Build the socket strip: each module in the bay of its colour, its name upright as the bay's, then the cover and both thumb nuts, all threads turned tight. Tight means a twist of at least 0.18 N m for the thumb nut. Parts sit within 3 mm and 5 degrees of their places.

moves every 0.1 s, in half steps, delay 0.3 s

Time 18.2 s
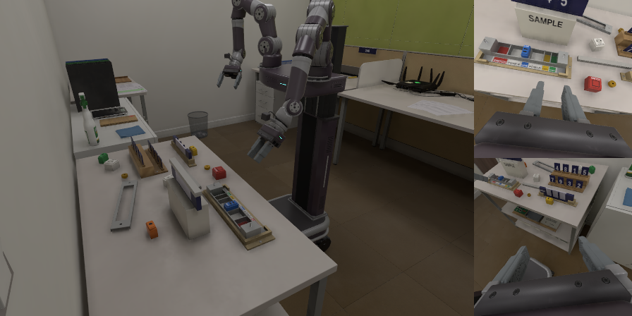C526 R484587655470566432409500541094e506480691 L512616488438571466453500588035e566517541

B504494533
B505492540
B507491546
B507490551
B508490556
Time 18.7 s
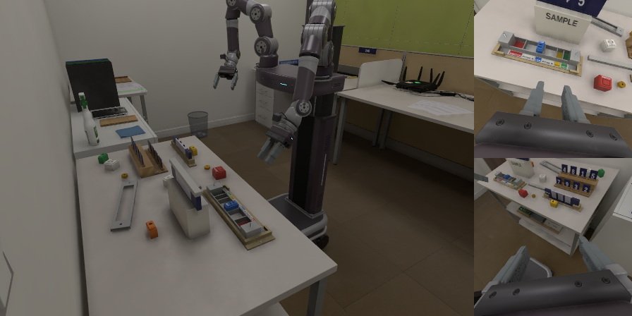C526 R479587647476566429405500532094e499480686 L523616484441571461445500583035e571517541

B509489562
B509487567
B510486570
B511486574
B511486577
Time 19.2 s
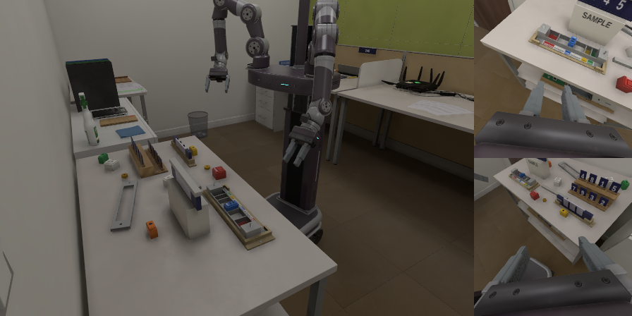C526 R471587628492566426401500511094e482480672 L548616479451571449428500570035e582517544

B511486580
B512485582
B512484583
B512484585
B512485585
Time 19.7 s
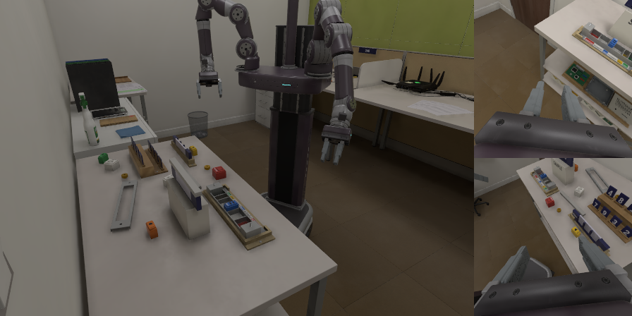C526 R466587601513566426402500483094e465480647 L583616480467571437411500546035e597517552

B512485585
B512484584
B512484583
B512485581
B511486578
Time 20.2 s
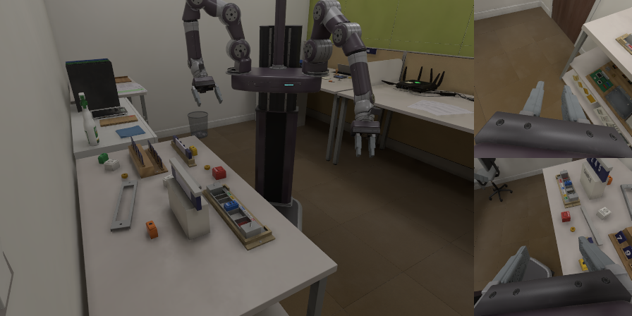C526 R470587571536566434412500452094e454480614 L619616492489571430401500516035e609517566

B510486575
B510487572
B510487568
B509488564
B508489559
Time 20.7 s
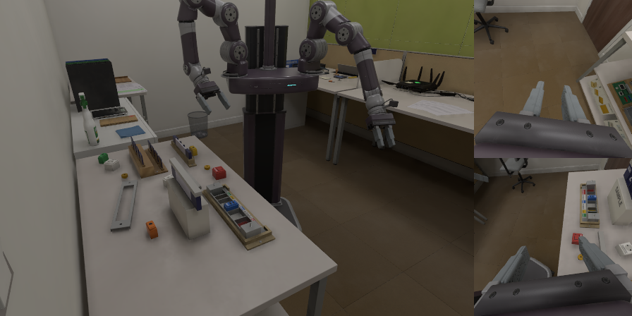C526 R482587545553566448430500429094e455480581 L647616514510571430401500487035e617517581

B507490554
B507491548
B506492542
B505493536
B504494530
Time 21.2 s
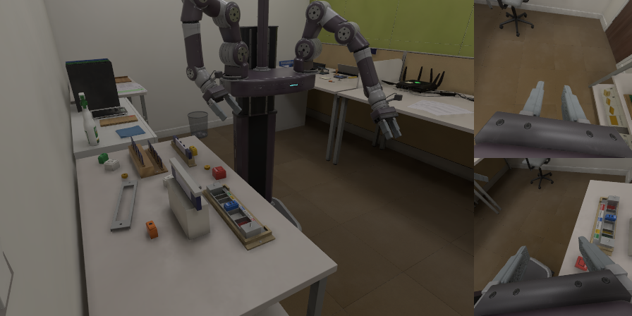C526 R496587529564566461448500415094e461480557 L664616535525571434406500465035e619517595

L500498503 B503496523
B502497516
B501498509
hold
hold
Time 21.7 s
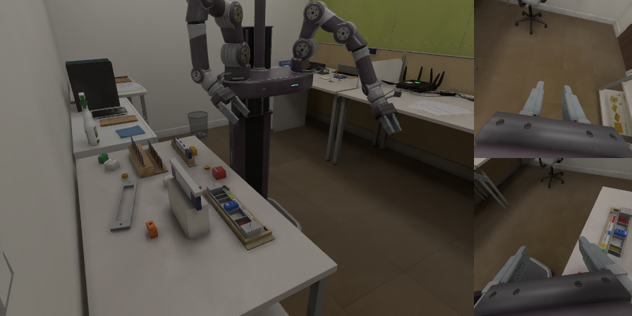C526 R504588521568566469458500409094e468480544 L671616547533571437411500454035e620517602

R490508498500508500500 L490494500498502501500
R477522490501518502474 L479486499498504504500
R457542481501534502500 L461474493498506507500e496464495
R439560472503548503500e476528499 L443464490498508510500e501446489
R424576466504562505500e458570498 L425454486496512514500e500432487
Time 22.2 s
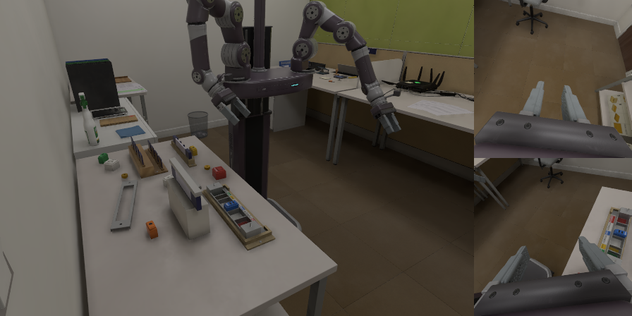C526 R504589520567567467455500411094e468481543 L670615549532571437411499454035e619516603

R418590466501568504500e472544497 L411446485495516517500e490430490
R426604472501558504500e462602485 L405442481495518519500e490458498
R445612480501542504500 L405444484495516519500e467444501
R466606489503526503500 L416448485497514515500
R482594497503514503500 L430458487496514514500
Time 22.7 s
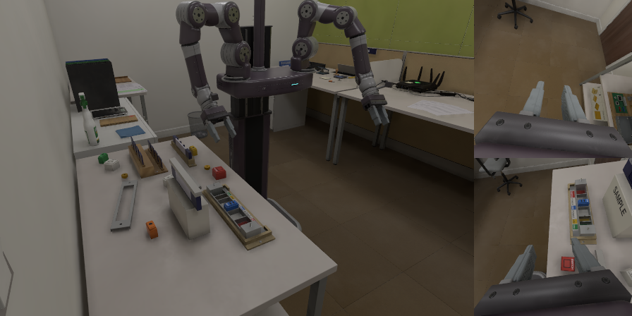C526 R486608512542570442418501442068e458496542 L651604546518572433408488463035e617502601

R493568501 L452472492496510511500
R500540503 L473482496498506507500
R503516503 L489490499
R501504502
R501500502500502500500
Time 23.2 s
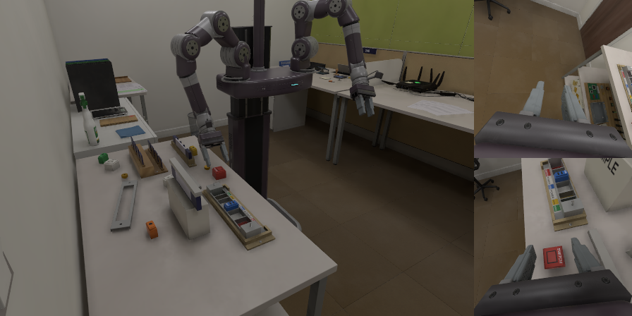C526 R480632510531571436410501457068e452523538 L633593543502571430407476473035e609490602

hold
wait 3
L501500502
R501496502 L503502503
hold
hold
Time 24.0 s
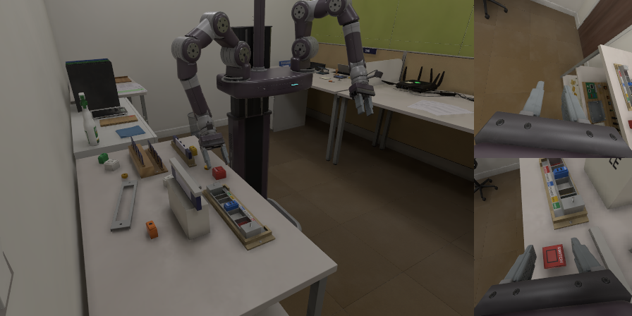C526 R480634510530571436409500457068e452525537 L632592542501571429406476474035e609489602

L501498502
hold
R501506502
R504516505500498500500
R504524505
R503528503
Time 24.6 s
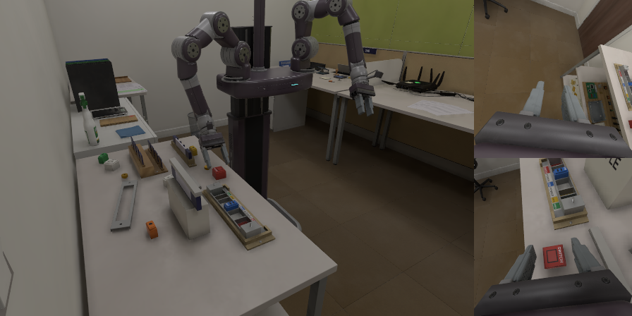C526 R480634510530571436409500457068e452525537 L633592543501571429407476474035e609489602

R501522502
hold
hold
R503498503498500501460
R501498502498500501460
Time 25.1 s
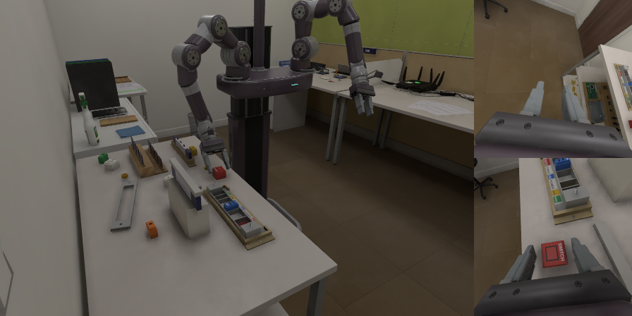C526 R481640510531571436410500457068e451531537 L633592543501571429407476474035e609489602

R501498502500500500460
R501498502500500500490
R501498502500500500490
R500498503500500500490
hold
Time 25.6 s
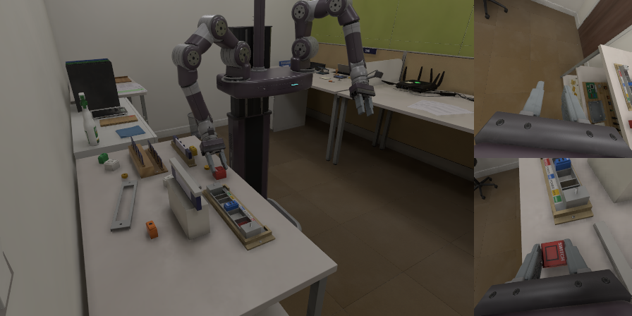C526 R481640511531571436410500457044e452532537 L633592543501571429407476474035e609489602

hold
R500498500
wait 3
R501484502
R503468497
R510450474
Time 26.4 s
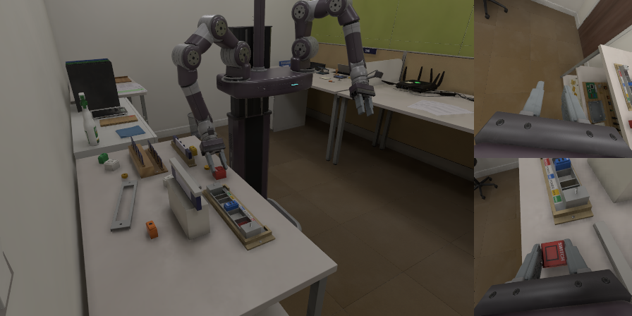C526 R481640511531571436410500457044e452531537 L633592543501571429407476474035e609489602

R517440445
R528450413499498498500e570444454
R536464389499496498500e547476475 Le506496495
R539474379e577476449 Le505496496
R539476376
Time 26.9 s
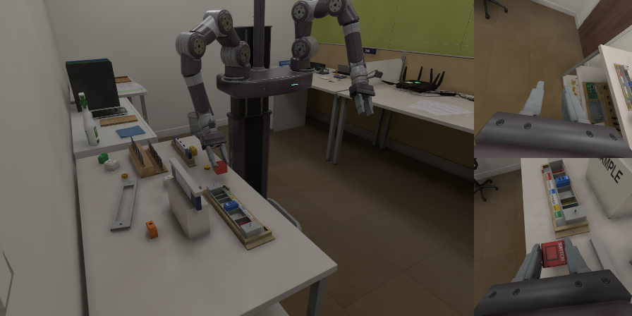C526 R483629502530571437410500457044e457521533 L633592543501571429406476474035e609489602

R539480379498498501500
R539480379
R537480380499498498500
R534480380499498498500
R536482379
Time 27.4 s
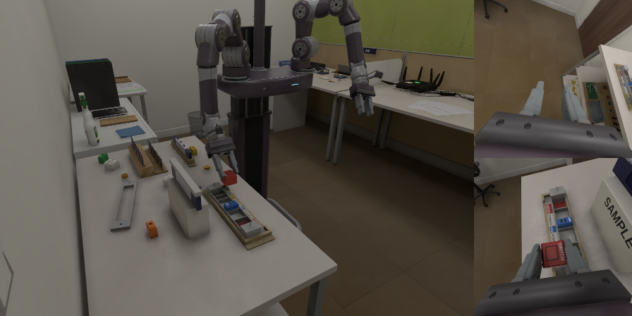C526 R492624469532571437411500454044e476514520 L633593542501571429407476474035e610489601

R536488382498498501500
R530504394
R522520416
R511530450497500500500
R501528482
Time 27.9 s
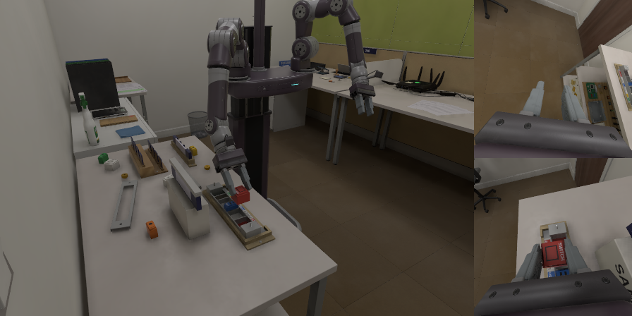C526 R502621437534571438412500452044e487519509 L633592542501571429407476474035e610489602

R496518498
hold
hold
hold
R498506507
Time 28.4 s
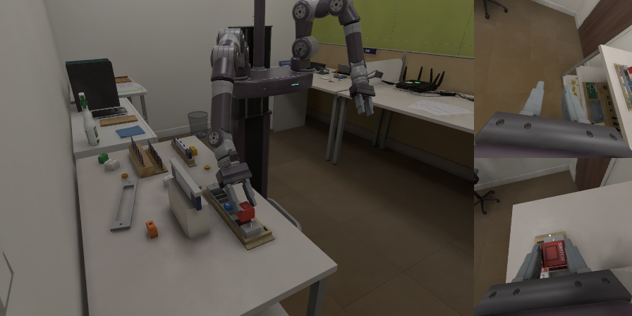C526 R504627427534570438412500452044e489530504 L633592542501571429407476474035e610489602

R496514511
R496522508500500500500
R498526504
R500524503
R500516500
R501512502
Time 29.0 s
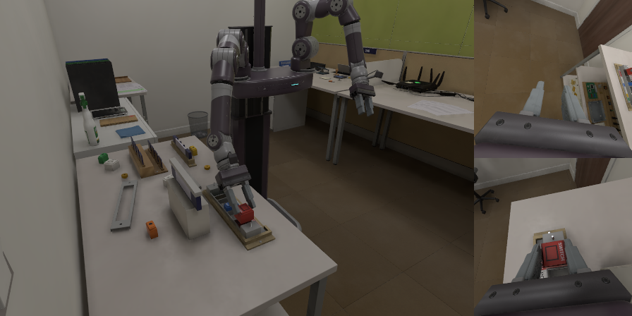C526 R503631428534570438412500452044e489533504 L633592542501571429407476474035e610489602

R501510504
hold
hold
R500498503
hold
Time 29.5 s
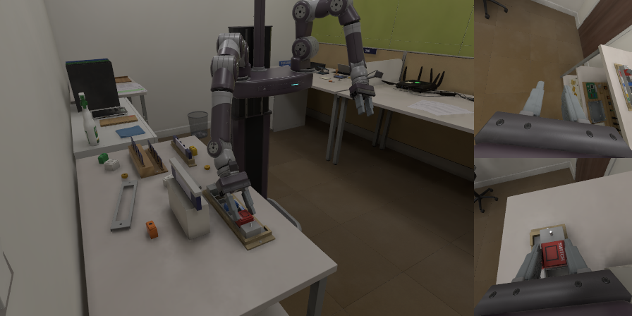C526 R503636428534570438412500452044e489538504 L633592542501571429407476474035e610489602

hold
R500504503
R500510503
R501512502
R501510502500500500514
R500506503
R500504503
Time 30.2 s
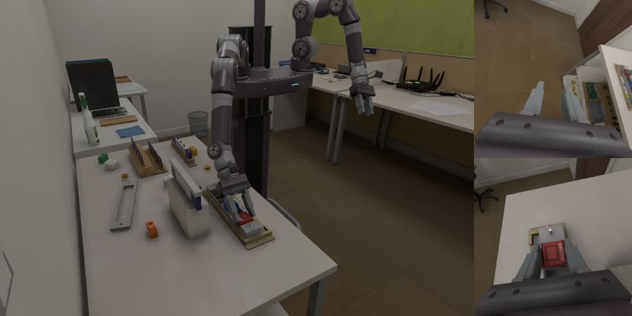C526 R503638428534570438412500452044e489540504 L633592542501571429407476474035e610489602

hold
hold
hold
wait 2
R500496503
hold
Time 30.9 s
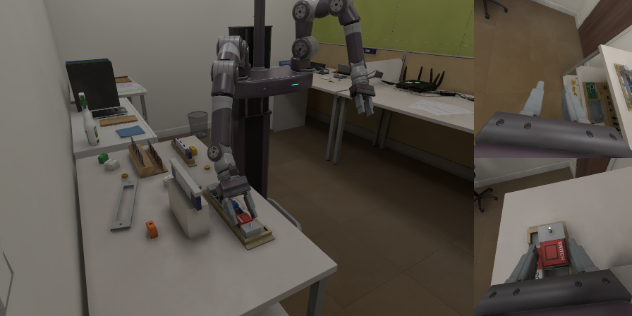C526 R503639428534570438412500452058e489542504 L633592542501571429407476474035e610489602

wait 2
R501484502
R499470506501500502500
R493452523502496506500
R482442545502490512510
R467454578502480519500
R455476603504472527500
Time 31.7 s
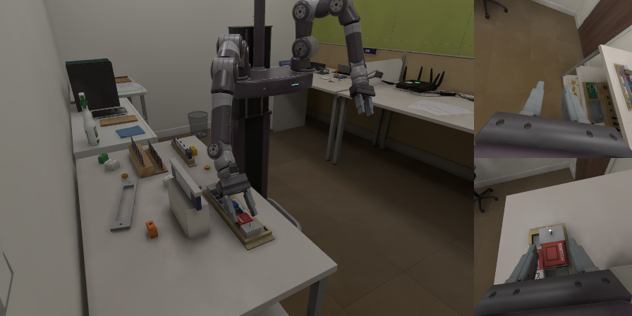C526 R503637428534571438412500452058e489538504 L633592542501571429407476474035e610489602

R449492615505470532500
R447500619505468532500
R449502618507468531500
R449502621508466529500
R449502621510466528500
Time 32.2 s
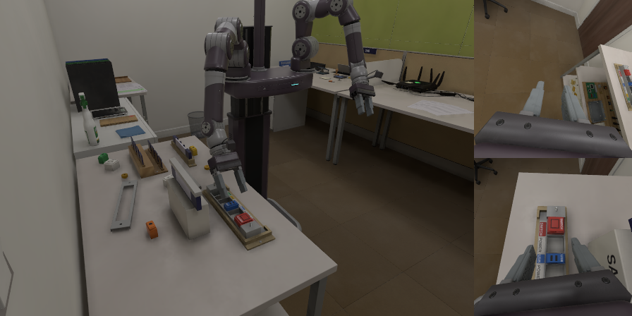C526 R494627450530578446424485437068e484519511 L633592543501571429407476474035e610489602

R449502621509466527500
R446502621509464527500
R447502622510464525500
R447500622512464524500
R447500622512462524500
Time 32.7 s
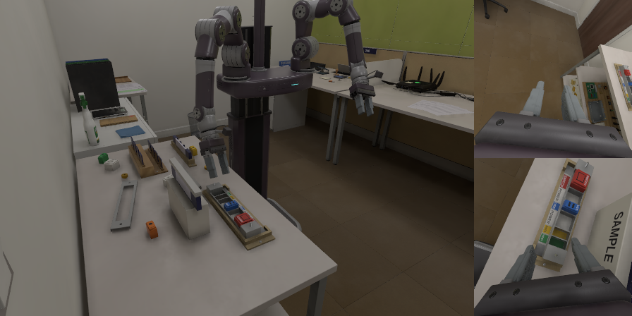C526 R481627481523588459453473416068e476510524 L633592542501571429407476474035e610489602

R446500621513462523500
R446500621512462521500
R445500624513462520500
R447500622515462519500
R447500622517462517500
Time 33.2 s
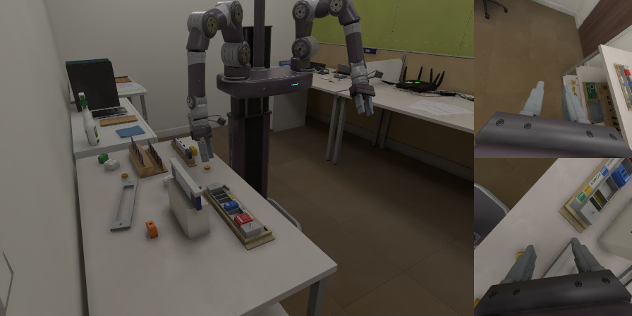C526 R468627513516595473490474404068e468504540 L633592543501571429407475474035e610489601

R448500624517462517500
R445502624518460516500
R447508619518462516500
R456524602516468513500
R466538579513476510500
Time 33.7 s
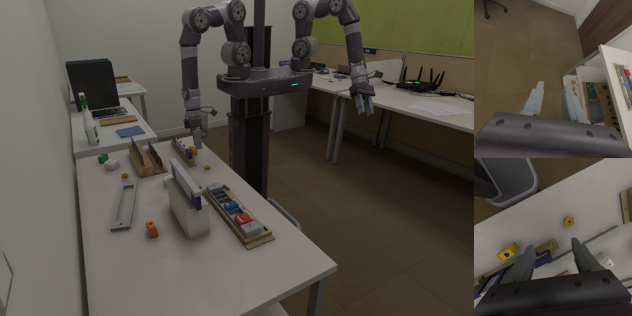C526 R455627545508599488527486405068e460501558 L633592543501571429407475474035e610489601

R481540543509486505500
R493532516
R498518504
hold
hold
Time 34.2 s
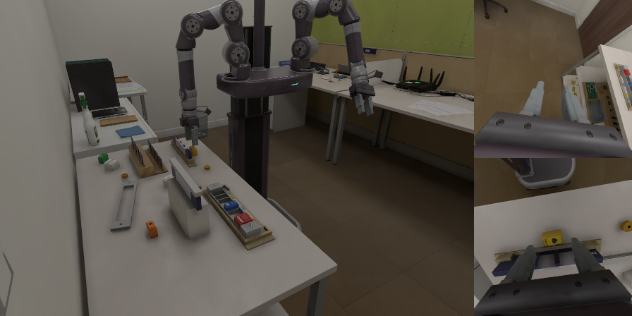C526 R445634568501600499551499414068e454507570 L633592543501571429407475474035e610489602

hold
hold
hold
R500500497
hold
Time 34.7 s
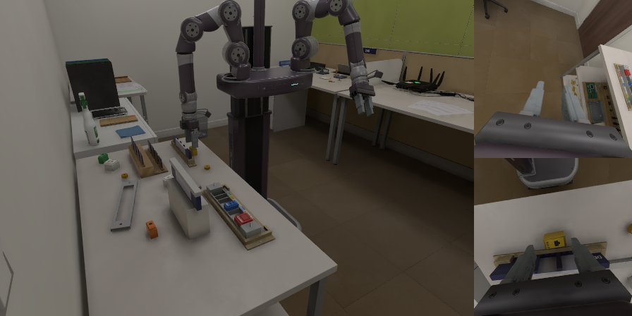C526 R445636568500600500552500414068e453509570 L633592543501571429407476474035e610489601

R500500500
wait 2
R502504499500498500500
R504512499
R506520498
R506524498
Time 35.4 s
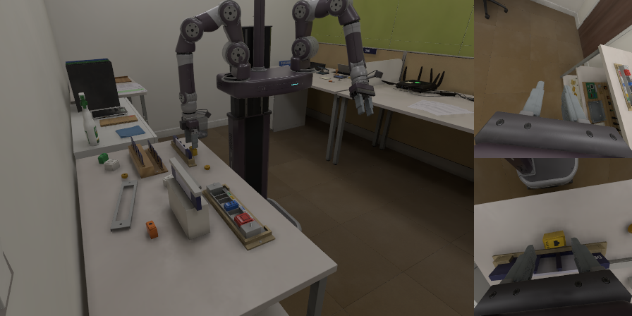C526 R445637568500600500552500415068e453509569 L633592543501571429407476474035e610489602

R503522500
R501516502
hold
hold
hold
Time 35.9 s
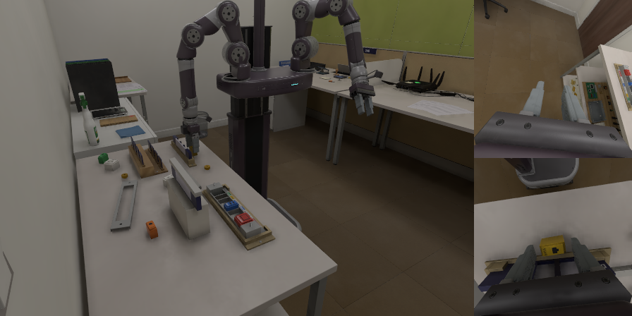C526 R446642567500600500553500415068e454515569 L633592543501571429407476474035e610489602

R500500500500500500460
R500500500500500500460
R500498500500500500460
R500498500501500502490
R500498500501500502490
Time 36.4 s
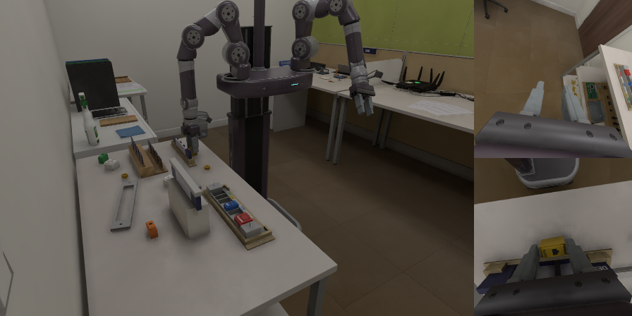C526 R446643567500600500553500415044e454516569 L633592543501571429407476474035e610489602

R503500500500500500490
R503500500
hold
hold
hold
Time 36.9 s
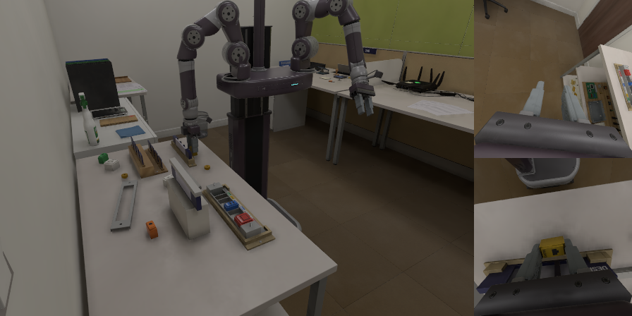C526 R446643567500600500553500415044e454516569 L633592543501571429407476474035e610489602

hold
R500484500
R503468497498496501500
R519452479497484500500
R535444461494470499500
R542458453494466499500
R542478453493466498500e531482478
R540490455493466498500e522490477
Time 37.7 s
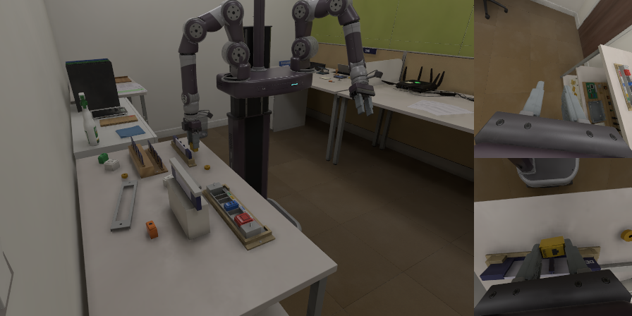C526 R448635564499600499559499419044e457510568 L632592543501571429406476474035e610489602

R536492456493466498500e520492474 Le500500500
R547490444493458498500e528492465 Le497502503
R567488418490442498500
R577488397490432498500
R577488389493428495500
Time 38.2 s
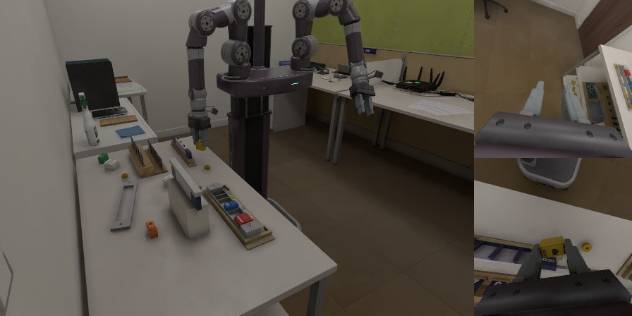C526 R458630552501600494582495442044e466504561 L633592543501571429406476474035e610489601

R571486387495432494500
R561486384496438495500
R546488386499448498500
R536488392500460500500
R528488401498468501500
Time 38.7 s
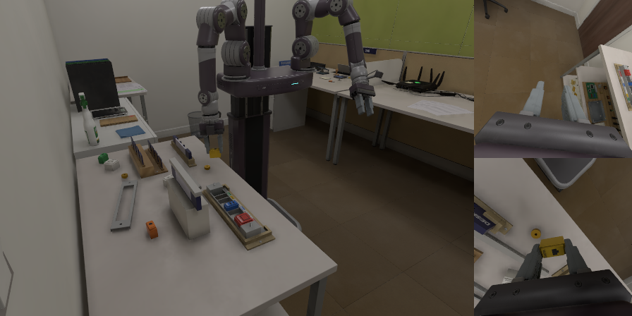C526 R476627525508599492600492500044e476501542 L633592543501571429407476474035e610489602

R518490417500476503500
R510492430500484503500
R508494437500486503500
R507492435500486503500
R503490418502486506500
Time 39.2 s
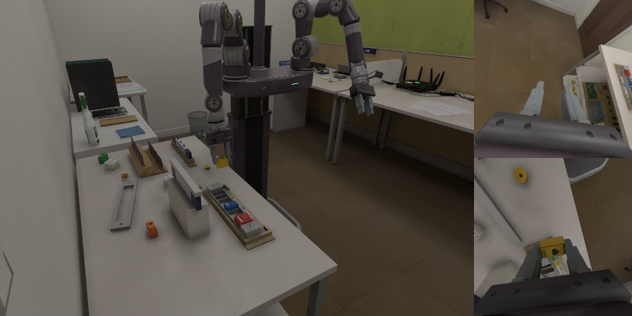C526 R483624498509600496595493531044e481498516 L633593542501571429407476474035e610489602

R498488402500486510500
R496502403500486513500
R497520410500488510500
R497532436499492506500
R499532470498496504500
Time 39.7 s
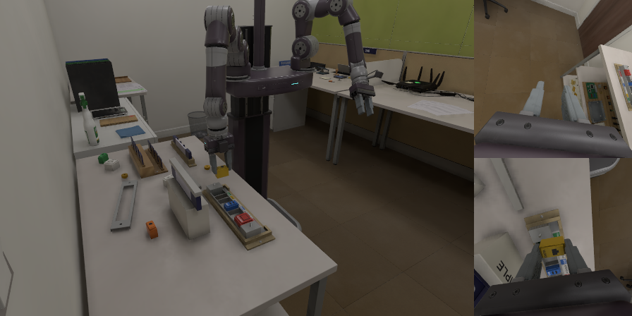C526 R483623477504600499590497543044e486501507 L633592542501571429407476474035e610489602

R499522493
hold
R500498503499500498500
hold
R501498502
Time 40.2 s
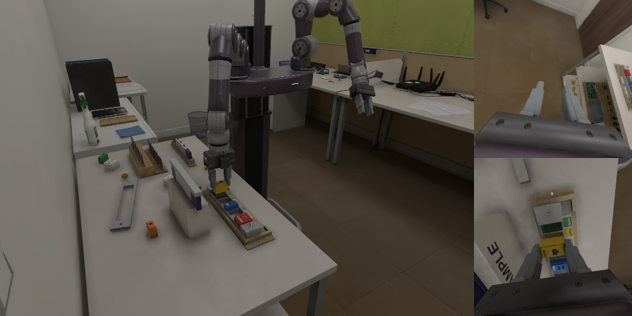C526 R483630465499600500588501548044e488513502 L633592542501571429407476474035e610489602

hold
hold
hold
R501496504
hold
hold
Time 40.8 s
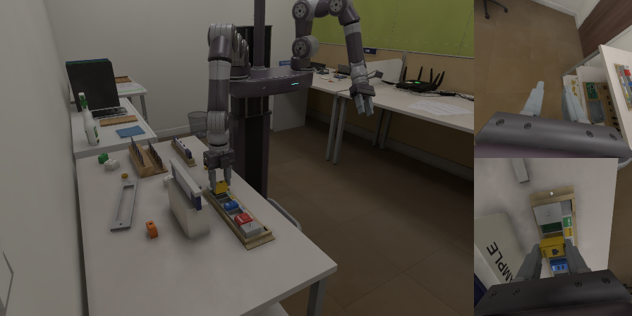C526 R483630465500600500588500548044e488513502 L633592542501571429407476474035e610489602

R501500502
R501510502
R503520503
R503524503
R500524503
R498518501
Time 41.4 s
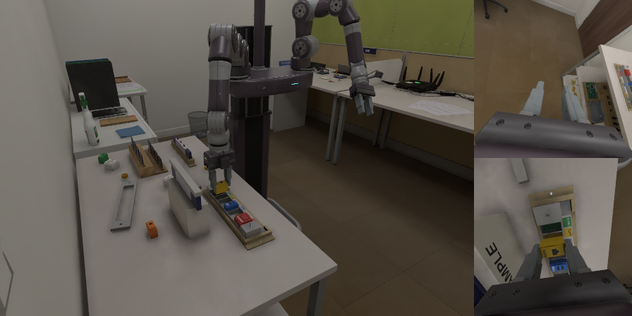C526 R483631465500600500588500548044e488514502 L633592542501571429407476474035e610489602

R500512503
hold
R501500502
hold
R500498503
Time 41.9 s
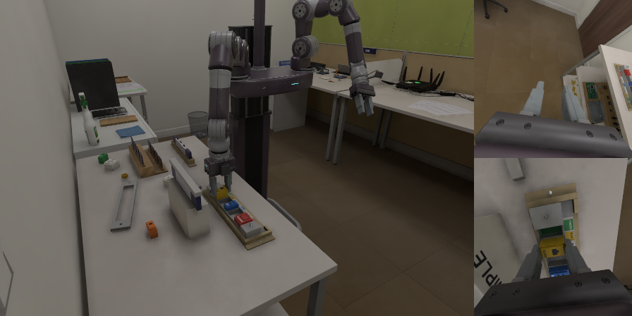C526 R483637466500600500588500548044e488519501 L633592542501571429407476474035e610489602

R500500503
R500504503
R500510503
R501514502
R501512502500500500514
R500506503
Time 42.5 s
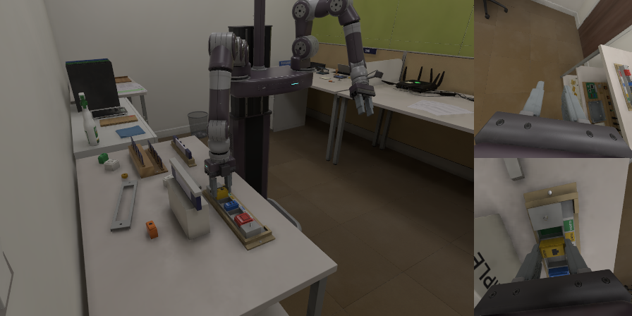C526 R483638466500600500588500548044e488520501 L633592542501571429407476474035e610489602

hold
hold
hold
hold
R500484500
